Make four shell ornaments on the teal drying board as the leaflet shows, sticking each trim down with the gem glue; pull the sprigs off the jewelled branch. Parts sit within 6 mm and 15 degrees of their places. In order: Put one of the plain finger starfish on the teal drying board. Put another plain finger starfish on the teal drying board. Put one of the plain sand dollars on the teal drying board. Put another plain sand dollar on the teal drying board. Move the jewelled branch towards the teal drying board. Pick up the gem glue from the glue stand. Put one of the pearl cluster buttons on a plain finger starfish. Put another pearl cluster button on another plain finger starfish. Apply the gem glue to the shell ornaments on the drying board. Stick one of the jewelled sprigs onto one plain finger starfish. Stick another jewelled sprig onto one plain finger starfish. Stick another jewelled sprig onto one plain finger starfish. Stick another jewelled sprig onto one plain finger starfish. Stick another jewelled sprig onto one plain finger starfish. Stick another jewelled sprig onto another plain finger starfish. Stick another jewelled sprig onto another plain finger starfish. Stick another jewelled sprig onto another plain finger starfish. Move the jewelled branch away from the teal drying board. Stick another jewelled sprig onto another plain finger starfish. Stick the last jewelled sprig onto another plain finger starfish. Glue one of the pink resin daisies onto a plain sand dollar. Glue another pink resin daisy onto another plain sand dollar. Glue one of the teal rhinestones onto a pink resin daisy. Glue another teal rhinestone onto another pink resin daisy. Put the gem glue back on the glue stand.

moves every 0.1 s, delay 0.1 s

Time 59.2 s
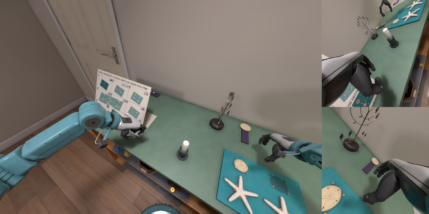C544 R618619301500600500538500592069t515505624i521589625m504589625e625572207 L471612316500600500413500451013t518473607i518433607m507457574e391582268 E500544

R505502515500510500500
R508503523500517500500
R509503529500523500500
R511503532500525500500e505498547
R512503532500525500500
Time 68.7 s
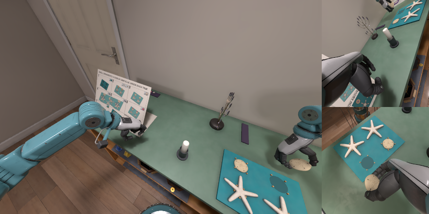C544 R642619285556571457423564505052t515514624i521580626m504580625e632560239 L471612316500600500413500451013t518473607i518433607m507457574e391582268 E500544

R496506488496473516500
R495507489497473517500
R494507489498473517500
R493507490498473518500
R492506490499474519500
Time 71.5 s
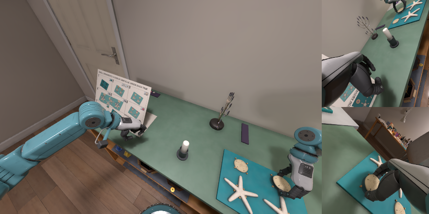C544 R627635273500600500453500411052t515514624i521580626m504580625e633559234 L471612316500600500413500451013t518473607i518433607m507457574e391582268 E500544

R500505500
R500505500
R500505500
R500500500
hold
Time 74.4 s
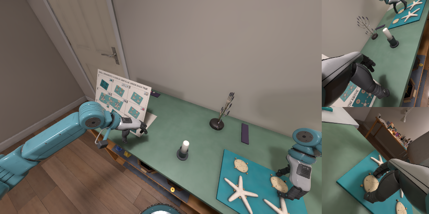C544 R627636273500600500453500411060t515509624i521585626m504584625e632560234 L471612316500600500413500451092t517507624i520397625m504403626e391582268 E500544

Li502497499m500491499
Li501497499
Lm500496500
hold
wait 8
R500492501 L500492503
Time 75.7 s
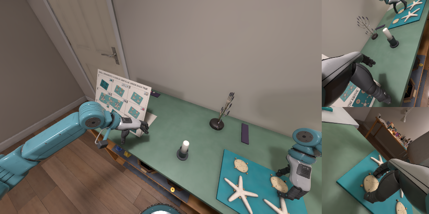C544 R627636273500600500453500411060t515509624i521585626m504584625e632560234 L471612316500600500413500451096t515512623i521396625m504394625e391582268 E500544

R498484502500502500500 L500483506
R493481507500506500500 L500472511
R488481514500512500500 L500464514
R480482523500519500500 L500458516
R474484530500525500500 L500457516
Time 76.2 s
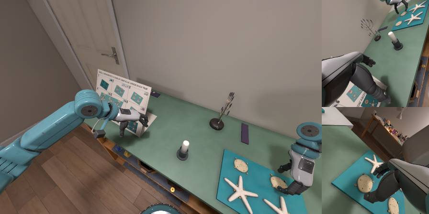C544 R624629277500600500445500416060t515509624i521584626m504584625e633557234 L471601321500600500413500451096t515512623i521396625m504394625e392578274 E500544

R470485535500528500500 L500461515
R468485536500530500500 L500468513
R467485536500530500500 L500475510
R467486537500530500500 L500482507
R468486536501529501500 L500491503
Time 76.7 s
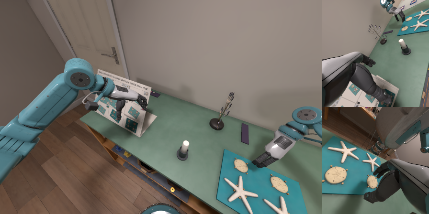C544 R608620295501600500411501454060t515509624i521584626m504584625e630566240 L471582328500600500413500451096t515512623i521396625m504394625e397569284 E500544

R470487534501528501500
R474489529501525500500
R479491524501520500500 L500500500
R484493518501515500500
R489495513500510500500
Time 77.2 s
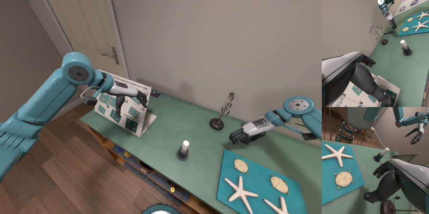C544 R593613313501600500400501503060t515509624i521584626m504584625e626571247 L471580329500600500413500451096t515512623i521396625m504394625e397568285 E500544

R494498507500505501500
hold
hold
hold
hold
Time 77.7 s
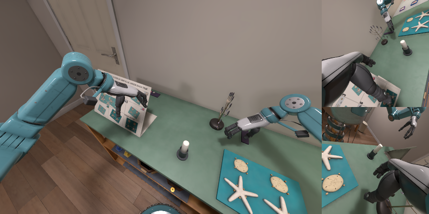C544 R590612315500600500400500509060t515509624i521584626m504584625e625572248 L471580329500600500413500451096t515512623i521396625m504394625e397568285 E500544

B499498497
B496492485
R501500500 B492482468
B488474453
B485468443
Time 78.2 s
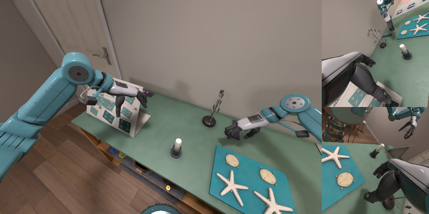C544 R591612315500600500400500509060t515509624i521584626m504585625e625572248 L471580329500600500413500451096t515512623i521396625m504394625e398568285 E500544

B483465438
B484466438
B486470444
B488476455
B492484471
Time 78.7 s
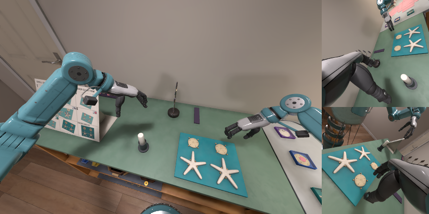C544 R590612315500600500400500509060t515509624i521584626m504585625e623572251 L471580329500600500413500451096t515512623i521396625m504394625e394568284 E500544

B497493487
B500494490
B500487478
B498476461
B496467447
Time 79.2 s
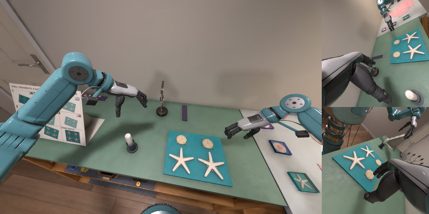C544 R591612315500600500400500509060t515509624i521584626m504585625e624572249 L471580329500600500413500451096t515512623i521396625m504394625e396568283 E500544

B495461439
B495460437
B496463441
B497470450
B498478464
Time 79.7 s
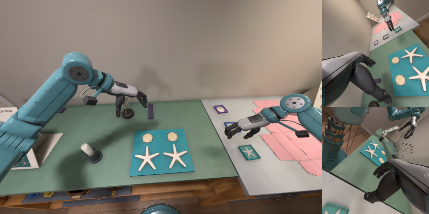C544 R590612315500600500400500509060t515509624i521584626m504585625e624572248 L471580329500600500413500451096t515512623i521396625m504394625e397568285 E500544

B499488481
B500495490
B502492484
B505482468
B507471452
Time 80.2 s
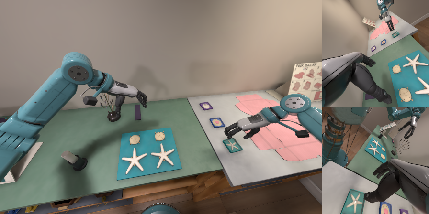C544 R591612315500600500400500509060t515509624i521584626m504585625e625572249 L471580329500600500413500451096t515512623i521396625m504394625e397568284 E500544

B509465441
B509463437
B508464439
B507468447
B506476459
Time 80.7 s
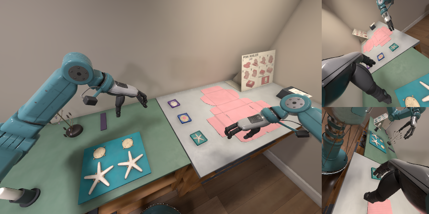C544 R590612315500600500400500509060t515509624i521584626m504585625e622572250 L471580329500600500413500451096t515512623i521396625m504394625e394568282 E500544

B503486475
hold
hold
hold
hold
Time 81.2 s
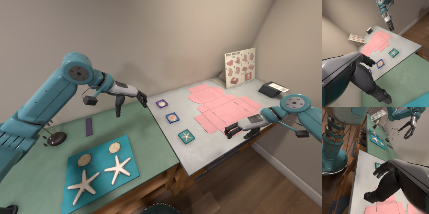C544 R591612315500600500400500509060t515509624i521584626m504585625e626572248 L471580329500600500413500451096t515512623i521396625m504394625e398568286 E500544

hold
hold
L500500500
hold
hold
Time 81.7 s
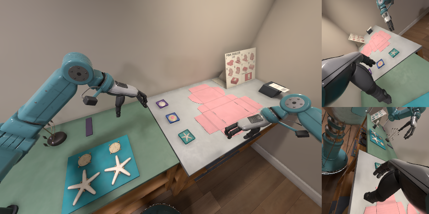C544 R590612315500600500400500509060t515509624i521584626m504585625e625572248 L471580329500600500413500451096t515512623i521396625m504394625e397568285 E500544

hold
hold
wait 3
L503492497
L506483493
L510473489500497498500
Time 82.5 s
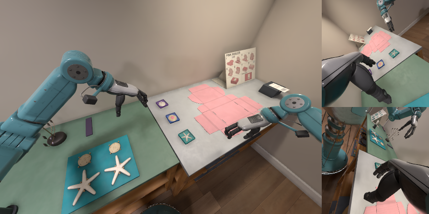C544 R590612315500600500400500509060t515509624i521584626m504585625e625572248 L472577328500600500413500451096t515512623i521396625m504394625e398567286 E500544

L511463486499494496500
L507453481498492495500
L501446478498490494500
L486447478498489494500
L469452479498489494500
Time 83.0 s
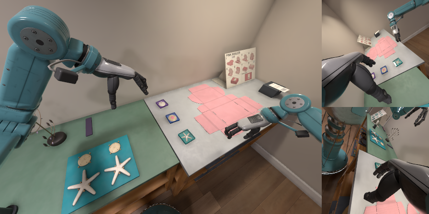C544 R590612315500600500400500509060t515509624i521584626m504585625e625572248 L474554318508600499421506439096t515512623i521396625m504394625e400558291 E500544

L453464484498489493500
L442476489498489493500
L437487493498489493500
L435494496498489494500
L433498497498489494500
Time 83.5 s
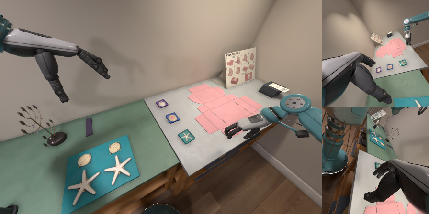C544 R590612315500600500400500509060t515509624i521584626m504585625e625572248 L447539312522598499437513424096t515512623i521396625m504394625e383552278 E500544

L433500498498490494500e472506449
L434500498498489494500e479505453
L434500498498489494500e486505461
L434499497498489495500e493508474
L434500497498489495500e495505478
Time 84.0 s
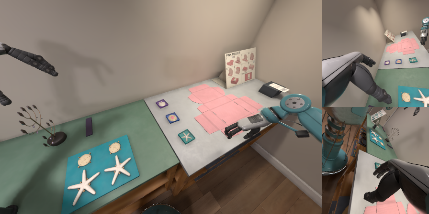C544 R590612315500600500400500509060t515509624i521584626m504585625e625572248 L412538311534594502455518412096t515512623i521396625m504394625e369555253 E500544

L434501498498489494500e495500480
L433501498498489494500e495495484
L433502498498489495500e495491484
L434505499498489495500e495487487
L435511499498488495500
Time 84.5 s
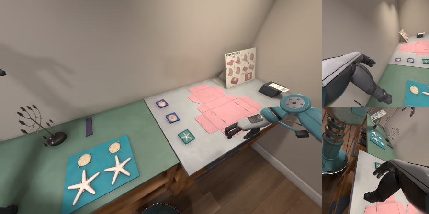C544 R590612315500600500400500509060t515509624i521584626m504585625e625572248 L377538310544589507476519405096t515512623i521396625m504394625e366555243 E500544

L437520501498488495500
L442531504498489494500
L449541505498489494500
L460551507498488495500
L470559510497488495500
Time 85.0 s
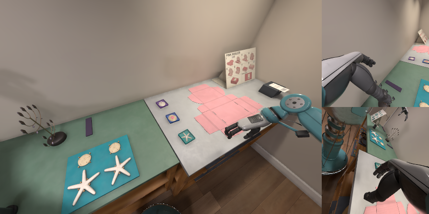C544 R590612315500600500400500509060t515509624i521584626m504585625e625572248 L347552312553583514499518402096t515512623i521396625m504394625e366551241 E500544

L480564511497489495500
L487566511498489494500e508530499
L493567511498488494500
L496566511498488494500
L497565511498489494500
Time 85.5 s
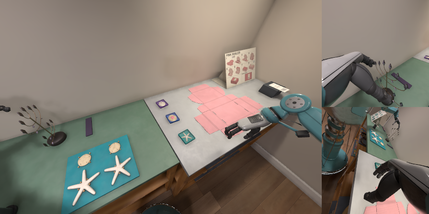C544 R590612315500600500400500509060t515509624i521584626m504585625e625572248 L340585318559577523521513403096t515512623i521396625m504394625e369565242 E500544

L497564511498489494500
L498559510498490495500
L499553509499491496500
L501544508499493496500
L504536508499494497500
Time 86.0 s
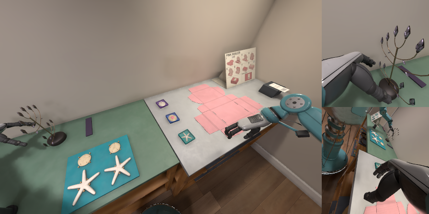C544 R590612315500600500400500509060t515509624i521584626m504585625e625572248 L339619324562571533540506409096t515512623i521396625m504394625e376577248 E500544

L507524507499496499500
L507515505
L505508503
L503504502
L501501501
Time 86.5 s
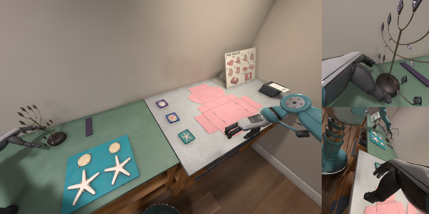C544 R590612315500600500400500509060t515509624i521584626m504585625e625572248 L342626326562571534544505410096t515512623i521396625m504394625e379580250 E500544

hold
hold
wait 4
L504505501
L509510502
L513515504500501499500
